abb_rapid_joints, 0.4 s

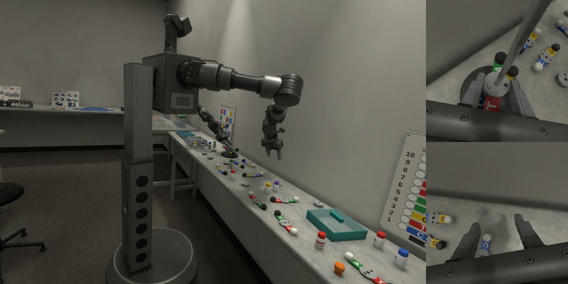R joints 85 55 -116 108 -36 -29 -58, 559 -348 135, 50 9 -86, 17 -99 0, 58. L joints 73 30 -120 84 -1 2 -106, 591 84 75, 32 -70 -64, -91 -41 0, 41. Torso joints 841. Base. Camera -413 -1085 467, 57 79 -24, 82 -56 9
T_ROB_R: MoveAbsJ [85.4,55.2,-115.5,108.1,-36.4,-29.5,-58.5], vmax, fine, tool0;
T_ROB_R: g_MoveTo 57.6;
T_ROB_L: MoveAbsJ [73.0,29.8,-120.3,83.6,-1.1,1.7,-105.8], vmax, fine, tool0;
T_ROB_L: g_MoveTo 40.7;
Set_torso [840.9];
Set_base [0.0,0.0,0.0];

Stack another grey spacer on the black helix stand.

T_ROB_R: MoveAbsJ [85.4,55.3,-115.5,108.2,-36.4,-29.5,-58.4], vmax, fine, tool0;
T_ROB_L: MoveAbsJ [72.9,29.9,-120.3,83.7,-1.0,1.7,-105.9], vmax, fine, tool0;
T_ROB_L: g_MoveTo 56.9;
